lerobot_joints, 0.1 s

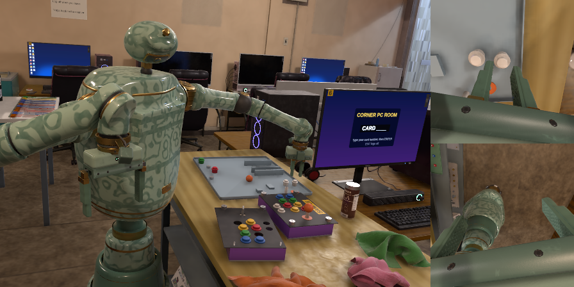R joints -41 77 70 131 158 -147 114, 274 -436 1111, 0 1 -100, -40 -92 -1, 110. L joints 82 64 -96 56 120 -86 -51, 481 579 905, 0 0 -100, 92 39 0, 26. Torso joints 360. Base. Camera 742 -1028 1463, -37 89 -27, 91 40 7
{"right_j1.pos": -41.0, "right_j2.pos": 77.3, "right_j3.pos": 70.3, "right_j4.pos": 131.1, "right_j5.pos": 158.2, "right_j6.pos": -146.8, "right_j7.pos": 114.5, "right_grip.pos": 100, "left_j1.pos": 82.5, "left_j2.pos": 64.4, "left_j3.pos": -95.6, "left_j4.pos": 56.4, "left_j5.pos": 120.1, "left_j6.pos": -85.5, "left_j7.pos": -50.5, "left_grip.pos": 24, "t1.pos": 359.6, "forward.pos": 0.0, "left.pos": 0.0, "turn_left.pos": 0.0}

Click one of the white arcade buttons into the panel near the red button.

{"right_j1.pos": -41.0, "right_j2.pos": 77.3, "right_j3.pos": 70.4, "right_j4.pos": 131.1, "right_j5.pos": 158.2, "right_j6.pos": -146.9, "right_j7.pos": 114.5, "right_grip.pos": 100, "left_j1.pos": 80.1, "left_j2.pos": 63.1, "left_j3.pos": -95.3, "left_j4.pos": 54.4, "left_j5.pos": 119.6, "left_j6.pos": -83.0, "left_j7.pos": -52.3, "left_grip.pos": 24, "t1.pos": 359.6, "forward.pos": -0.1, "left.pos": 0.0, "turn_left.pos": 0.0}
